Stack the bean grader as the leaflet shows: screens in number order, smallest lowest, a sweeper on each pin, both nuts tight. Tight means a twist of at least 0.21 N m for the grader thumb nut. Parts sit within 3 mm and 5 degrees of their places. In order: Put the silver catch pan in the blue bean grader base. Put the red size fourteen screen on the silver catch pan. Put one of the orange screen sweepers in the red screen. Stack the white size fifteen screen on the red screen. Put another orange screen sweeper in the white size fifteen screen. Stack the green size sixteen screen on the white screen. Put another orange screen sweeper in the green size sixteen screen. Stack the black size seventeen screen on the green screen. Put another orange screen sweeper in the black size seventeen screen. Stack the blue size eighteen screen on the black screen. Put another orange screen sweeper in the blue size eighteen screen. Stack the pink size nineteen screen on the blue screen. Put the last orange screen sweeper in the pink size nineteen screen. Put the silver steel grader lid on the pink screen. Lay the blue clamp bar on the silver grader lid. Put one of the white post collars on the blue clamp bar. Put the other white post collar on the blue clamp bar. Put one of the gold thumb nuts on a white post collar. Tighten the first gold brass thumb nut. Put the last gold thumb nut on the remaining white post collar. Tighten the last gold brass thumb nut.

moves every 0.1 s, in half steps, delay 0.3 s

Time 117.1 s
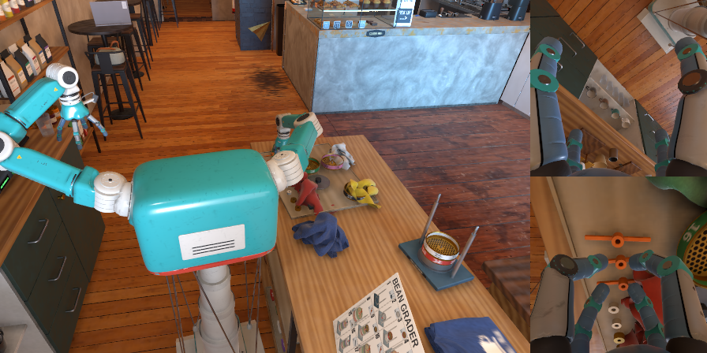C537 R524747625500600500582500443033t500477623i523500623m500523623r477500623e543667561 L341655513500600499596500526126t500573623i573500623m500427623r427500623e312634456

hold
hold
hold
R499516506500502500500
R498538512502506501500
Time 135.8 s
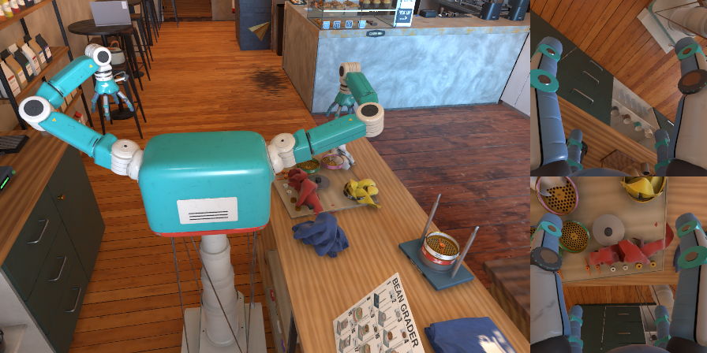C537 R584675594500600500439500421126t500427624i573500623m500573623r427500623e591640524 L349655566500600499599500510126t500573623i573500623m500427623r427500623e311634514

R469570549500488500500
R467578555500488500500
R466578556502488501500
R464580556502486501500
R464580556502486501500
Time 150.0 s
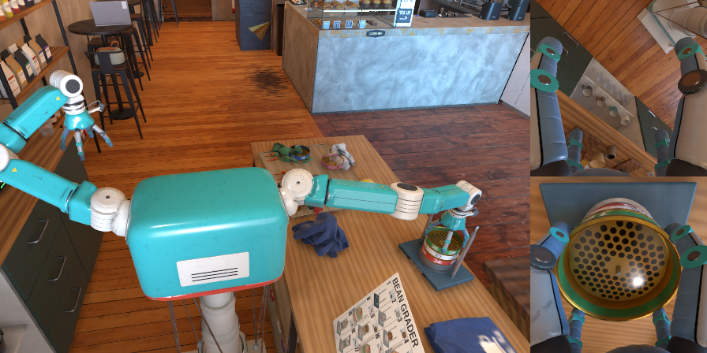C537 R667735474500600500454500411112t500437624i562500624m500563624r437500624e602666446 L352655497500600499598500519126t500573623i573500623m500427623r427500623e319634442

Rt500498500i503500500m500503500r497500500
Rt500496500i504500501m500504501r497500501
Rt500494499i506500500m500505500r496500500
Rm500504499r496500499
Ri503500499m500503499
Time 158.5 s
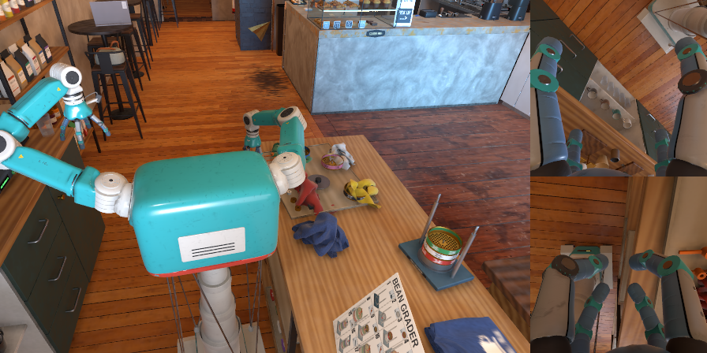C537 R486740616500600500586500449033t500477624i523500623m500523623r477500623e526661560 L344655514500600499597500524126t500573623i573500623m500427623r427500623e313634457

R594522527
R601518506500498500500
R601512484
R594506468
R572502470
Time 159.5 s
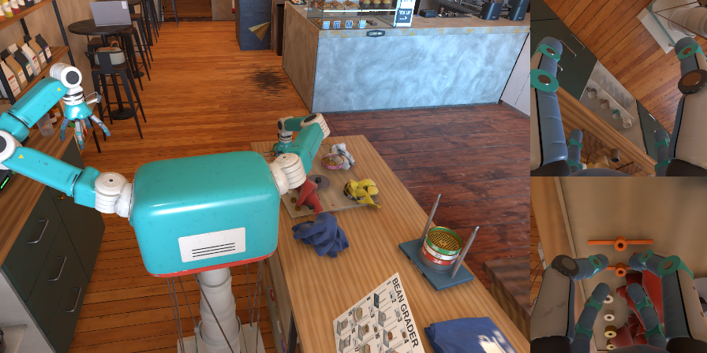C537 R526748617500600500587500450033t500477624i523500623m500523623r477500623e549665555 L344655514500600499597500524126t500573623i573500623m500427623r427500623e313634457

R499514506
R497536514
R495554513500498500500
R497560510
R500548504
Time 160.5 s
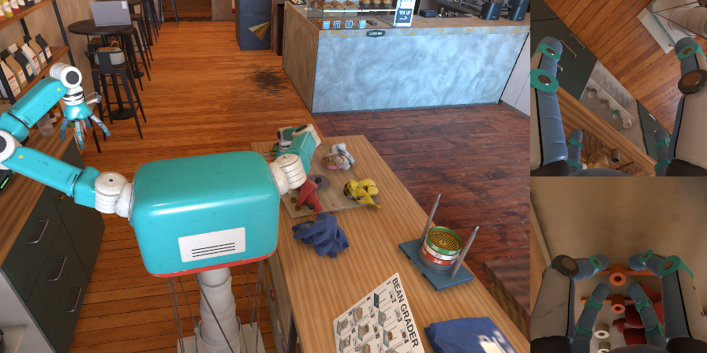C537 R526763620500600500587500451033t500477624i523500623m500523623r477500623e542677557 L344655514500600499597500524126t500573623i573500623m500427623r427500623e313634457

Rt500506500i492500500m500492500r506500500
Ri490500500m500490500
Rt500506500i495500500m500495500r506500500
Rt500506500i495500500m500494500r506500500
Rt500504498i495500498m500495498r505500498
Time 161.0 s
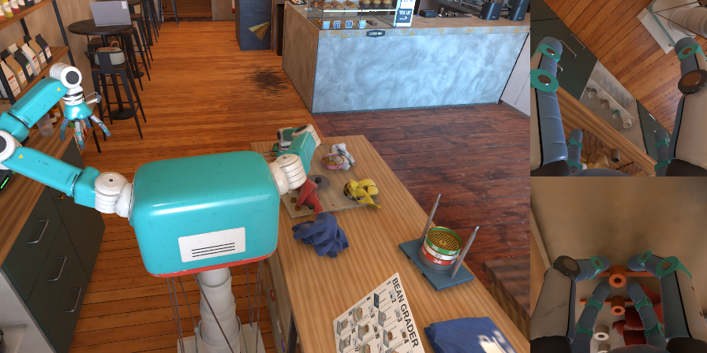C537 R526763620500600500587500451027t500480624i520500623m500520623r479500624e541678557 L344655514500600499597500524126t500573623i573500623m500427623r427500623e313634457

Rt500513493i481500490m500481490r518500490
R501486498t500503498i496500498m500496498r504500498
R501466498t500507498i492500497m500491496r510500496
R487448502501504498500t500513494i484500491m500482490r519500490
R462438507501510498500t500519488i476500483m500474482r527500482
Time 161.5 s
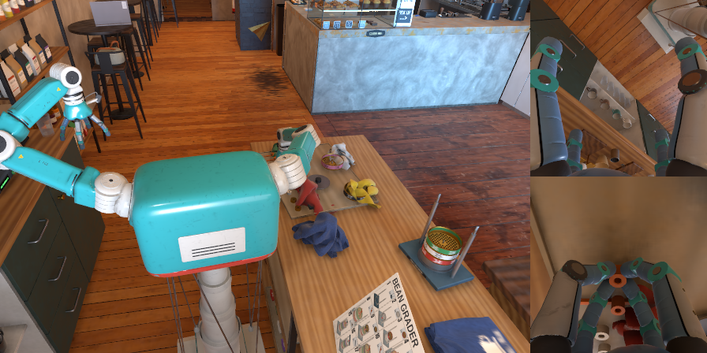C537 R526763620500600500587500451012t500487622i512500622m500512622r486500622e541678557 L344655514500600499597500524126t500573623i573500623m500427623r427500623e313634457

R434448513500518500500t500516490i479500486m500477485r524500485
R410472516500526500500t500512494i486500492m500483490r519500490
R397488511500530500500t500507497i492500496m500488494r514500493
R396492499500526500500m499488494
R413492490500520500500t500507496i493500496m499489494r513500493
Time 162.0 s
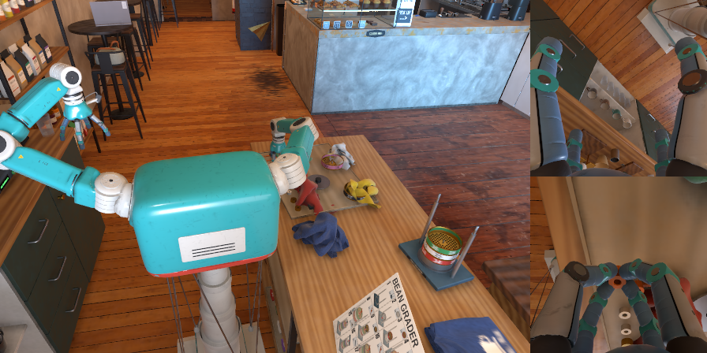C537 R515751623500600500582500443010t500489622i510500621m500512622r486500623e539671558 L344655513500600499597500524126t500573623i573500623m500427623r427500623e313634457

R439494486500514500500t500506496i494500497m499491495r511500494e462492503
R465496488502508501500t500506497i495500498m499492496r510500495
R485498494m499492496r511500495
Rt500507497i492500496m499489495r513500494
R501496498500500500500m499489494
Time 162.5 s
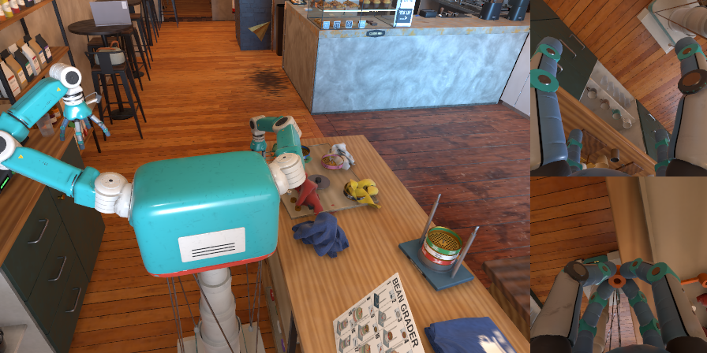C537 R492750622501600500569500428011t500488623i511500622m500513622r485500623e522671561 L344655514500600499597500524126t500573623i573500623m500427623r427500623e313634457

Rm498490495
Rt500506497i494500497m498491496r512500495 B496500498
Rm498491496 B484500496
R500494496i495500497m498492496r511500494 B469500492
Rt500505497i495500498m498492496r510500495 B459500490
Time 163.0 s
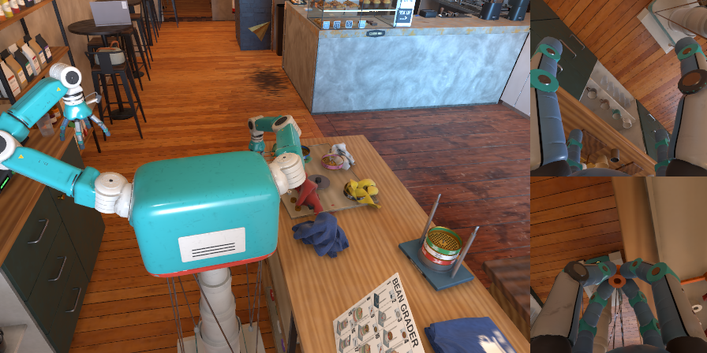C537 R491750622500600500569500427011t500488623i511500622m500513623r485500623e521670561 L344655514500600499597500524126t500573623i573500623m500427623r427500623e313634457

Ri496500498m498492496 B457500489
Ri495500498m498492496r511500495 B462500488
Rt500507497i493500497m498490495r512500494 B475500490
Rt500508496i491500495m498488494r514500492
Ri490500495m498487493r515500492
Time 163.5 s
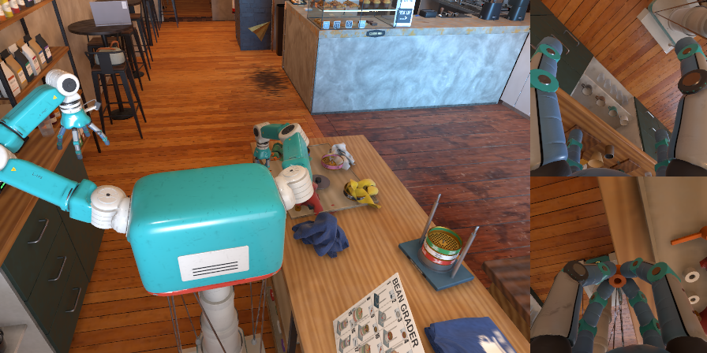C537 R499749602500600501567500426012t500487623i512500622m500513623r485500623e527670543 L349654496500600500598500522126t500573623i573500623m500427623r427500623e317634443

Ri491500495m498488493
Rm498488494
Rt499508496m498488494
Rt499509495i490500495m497487493
Rt499509495m497487493r516500491
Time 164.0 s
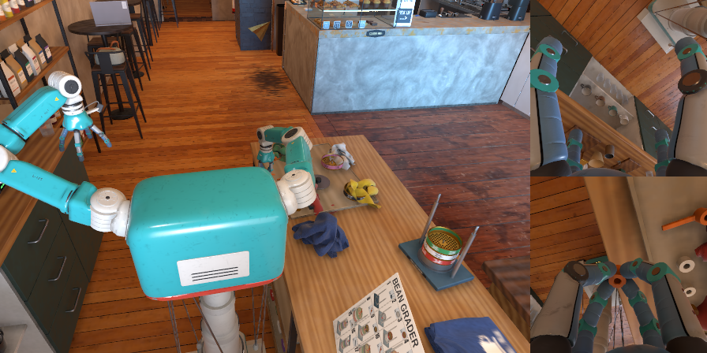C537 R503750598501600500566500425011t500488623i511500622m500512622r486500623e530671536 L351655496501600499598500520126t500573623i573500623m500427623r427500623e319634440

Rt499509495m497487493
Ri489500494m497486492r517500490
Rt499510495m497485492r518500490
R504494493500502500500t499510495i488500494m497485492 B500500500
R510492476500506500500t499511494i488500493m497484491
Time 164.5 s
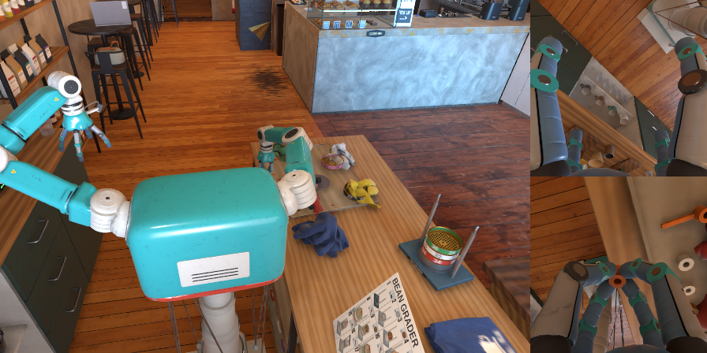C537 R503750598500600500566500425011t500488622i511500622m500513622r486500623e530671535 L351655496500600499598500520126t500573623i573500623m500427623r427500623e319634440

R523484453500510500500t499510494m497484491
R537476429500512500500t499510495i489500494m497484492
R548472414500514500500t499510495m497484491
R559470414499514502500t499510495m497484491
R566470422499516502500t499510495m497485492
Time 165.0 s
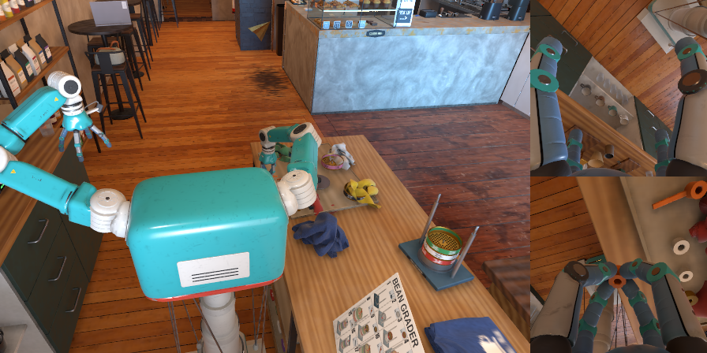C537 R506748591501600500562500421011t500488622i511500622m500512622r486500623e538665535 L351655495500600499598500520126t500573623i573500623m500427623r427500623e319634440

R564472439500522500500t499509495i490500495m497485492r517500491
R564472452498526499500t499509495i491500495m497486492
R574470453497526501500t499509496i492500496m497487493
R586466448499524502500t499508496m497487493r516500491e570468440
R593464445500522500500m497487493
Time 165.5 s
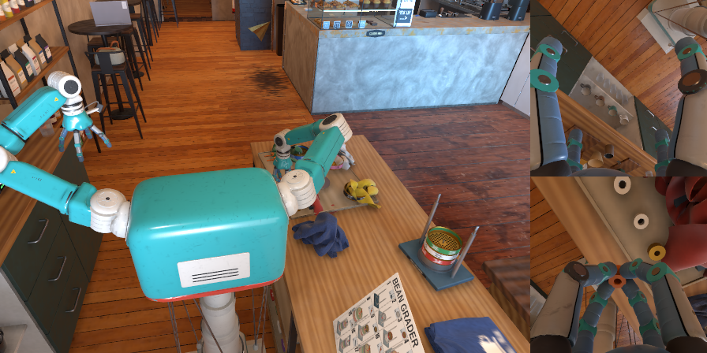C537 R522740571500600501547501412011t500488623i511500622m500512623r486500623e562650525 L351655495500600499598500520126t500573623i573500623m500427623r427500623e319634440

R590464446498522499500t499508496i493500497m497488494r515500492
R590466446498522499500t499507496i494500497m496489494r514500492
R592464447498522499500t499507496i495500497m496489494r514500493
R592464447500522500500t499507497i495500498m496490495
R590464446500522500500t499508496i494500497m496489494r514500492
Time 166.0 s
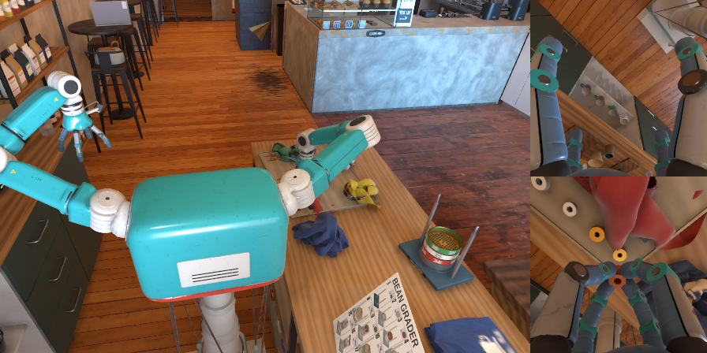C537 R546731556500600500525501403011t500488623i511500622m500512623r486500623e581643507 L351655495500600499598500520126t500573623i573500623m500427623r427500623e319634440

R590464446500522500500t499509495i492500496m496487493r516500491
R590464446498522499500t499508495i493500496m496488493r515500492
R589466447498522499500t499508496i493500497m496488494
R591466448500522500500t499509496i492500496m496487493r517500491
R592464447500524500500t499511494i489500494m496484491r520500488e515526415
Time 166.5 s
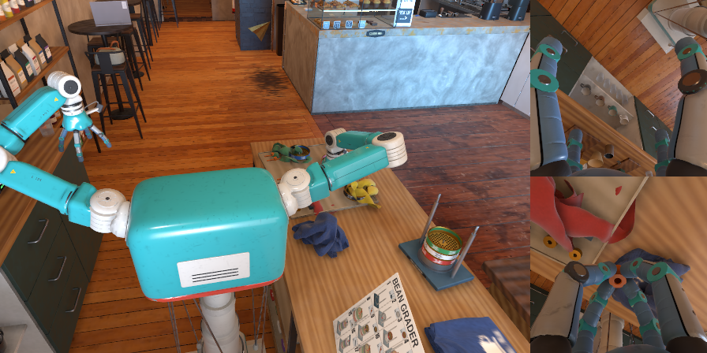C537 R571722542500600501504501400011t500488623i512500622m500513623r486500623e596643481 L351655495500600499598500520126t500573623i573500623m500427623r427500623e319634440

R590464446498524499500t499511494m496484491r518500490
R589466447498522499500t499510494i490500495m496485492r517500490
R592466447500522500500t499509495i491500496m496486492r517500491
R592466447500522500500t499509495m496485492
R589466447498522499500t499510495i490500495m496485492r518500490e497516458
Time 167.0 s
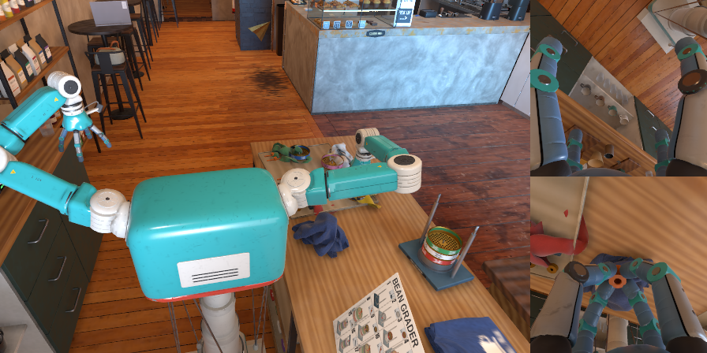C537 R596713527500600500482500402011t500488623i511500622m500512622r486500623e602649457 L351655495500600499598500520126t500573623i573500623m500427623r427500623e319634440

R585466450498526499500t499510495i491500495m496485492
R583468449500528500500t499509495m496485492r517500490
R582470444500524500500t499509495i492500496m496486492r517500491
R581472437500520500500t499509495m496486493
R579474431500518500500t499509496m496486493
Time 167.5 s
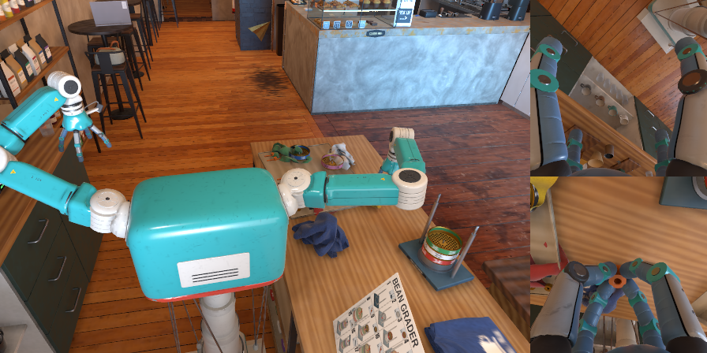C537 R621704512500600500460500408011t500488623i511500622m500512622r486500623e601653443 L351655495500600499598500520126t500573623i573500623m500427623r427500623e319634440

R577476428498516499500t499509496i493500497m496486493r516500491
R576478425498518499500t499508496m496487493
R575478422500522500500t499508496i495500498m496488494r515500492
R575478422500524500500t499507496i496500498m496490495r513500493
R573486426498522499500t499506497m496491495r512500494
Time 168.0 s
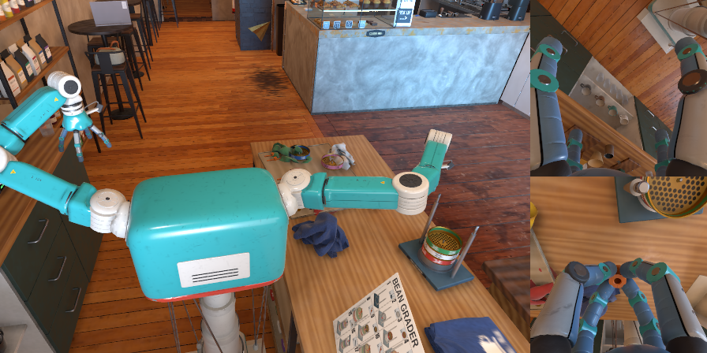C537 R642697493499600500444500417011t500488623i511500622m500513623r486500623e599651437 L351655495500600499598500520126t500573623i573500623m500427623r427500623e319634440

R567512438499518497500t499506497i497500498m496491496
R555544457501514498500t499506497m497491496r511500494
R535578480t499506497i496500498m496490495r512500494
R521598500t499506496i495500498m496489494r513500493e510542515
R515604506t499507496i494500498m496489494e509552516
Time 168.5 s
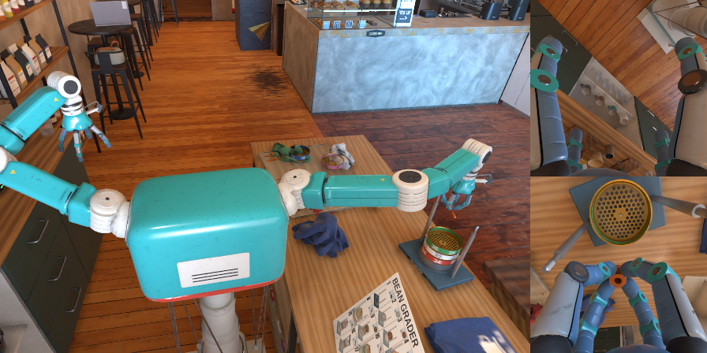C537 R662696474500600500428500430012t500488623i512500622m500513623r486500623e599650438 L351655495500600499598500520126t500573623i573500623m500427623r427500623e319634440

R513594505t499508496i494500497m496489494r516500491
R510570503t499510495i490500495m496485492r519500489
R505544503t499511494i488500493m496484491r520500488
R502518501t499511494i489500494m496484491r519500489
Rt499511494m496484491r518500490
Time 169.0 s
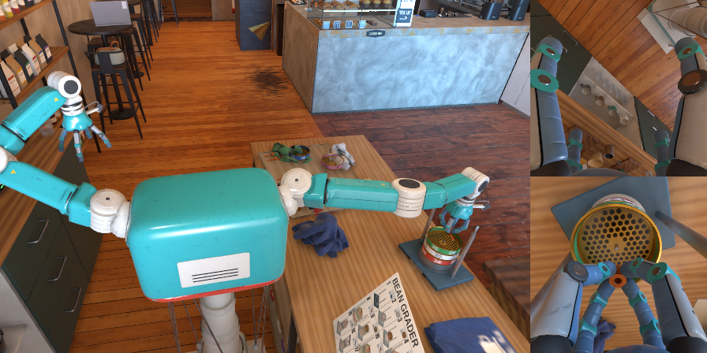C537 R667723473499600500427500431011t500488623i512500622m500513623r486500622e602661443 L351655495500600499598500520126t500573623i573500623m500427623r427500623e319634440

R501498498t499511495m496484491
Rt499511495m496484491
Rt499510494m496484491
R500502500t499509495i492500496m496486493r516500491
R502514501t499508496i493500497m496487494r515500492
R504524502t499508496m496487493
